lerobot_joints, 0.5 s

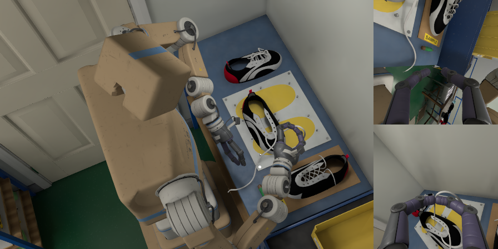R joints 6 23 -21 112 -31 -15 155, 450 -74 256, 66 73 -19, 54 -63 -56, 0, tips 0 -7 130, 0 6 131. L joints 51 23 -108 113 -1 -32 -117, 249 -75 136, 20 -79 -58, 30 -51 81, 22, tips 0 20 146, 0 -19 147. Torso joints 620. Base. Camera 51 -580 1660, 5 43 -90, 92 -37 -12
{"right_j1.pos": 5.7, "right_j2.pos": 23.1, "right_j3.pos": -20.6, "right_j4.pos": 111.5, "right_j5.pos": -31.0, "right_j6.pos": -15.3, "right_j7.pos": 154.5, "right_grip.pos": 0, "right_thumb_x.pos": 0.0, "right_thumb_y.pos": -7.3, "right_thumb_z.pos": 130.4, "right_index_x.pos": 0.0, "right_index_y.pos": 5.6, "right_index_z.pos": 131.1, "left_j1.pos": 51.0, "left_j2.pos": 22.9, "left_j3.pos": -107.8, "left_j4.pos": 112.6, "left_j5.pos": -1.3, "left_j6.pos": -32.3, "left_j7.pos": -116.8, "left_grip.pos": 17, "left_thumb_x.pos": 0.0, "left_thumb_y.pos": 19.6, "left_thumb_z.pos": 146.1, "left_index_x.pos": 0.0, "left_index_y.pos": -19.0, "left_index_z.pos": 146.5, "t1.pos": 619.8, "forward.pos": 0.0, "left.pos": 0.0, "turn_left.pos": 0.0}

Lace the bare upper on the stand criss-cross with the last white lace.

{"right_j1.pos": 5.8, "right_j2.pos": 20.5, "right_j3.pos": -22.3, "right_j4.pos": 105.0, "right_j5.pos": -28.8, "right_j6.pos": -11.6, "right_j7.pos": 149.0, "right_grip.pos": 0, "right_thumb_x.pos": 0.0, "right_thumb_y.pos": -1.8, "right_thumb_z.pos": 126.3, "right_index_x.pos": 0.0, "right_index_y.pos": -4.3, "right_index_z.pos": 125.0, "left_j1.pos": 56.7, "left_j2.pos": 27.1, "left_j3.pos": -105.1, "left_j4.pos": 110.4, "left_j5.pos": -12.9, "left_j6.pos": -24.4, "left_j7.pos": -102.4, "left_grip.pos": 16, "left_thumb_x.pos": 0.0, "left_thumb_y.pos": 19.5, "left_thumb_z.pos": 146.1, "left_index_x.pos": 0.0, "left_index_y.pos": -18.0, "left_index_z.pos": 146.5, "t1.pos": 619.8, "forward.pos": 0.1, "left.pos": 0.0, "turn_left.pos": 0.0}
